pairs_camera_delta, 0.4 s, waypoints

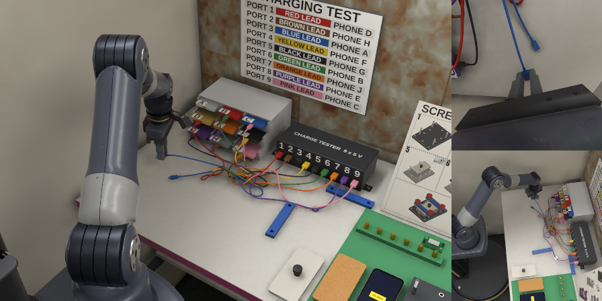R -182 8 1478, -2 78 62, -20 61 -77, 15. Base. Camera 980, -2 -78 -62

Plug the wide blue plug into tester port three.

position x=-50 y=-26 z=-1 rotation rx=-0.1 ry=+5.9 rz=+5.1 grip=-15 | base forward=+0 left=+0 turn_left=+0.0
